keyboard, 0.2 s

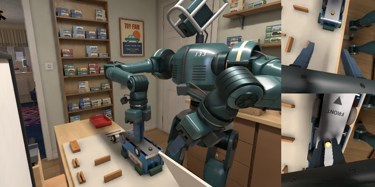R -12 292 562, 0 100 0, 53 0 85, 17. L 107 224 379, -32 82 47, 84 1 54, 60. Base. Camera 390, 0 21 98, 100 2 0

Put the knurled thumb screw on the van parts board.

R> q2 x17
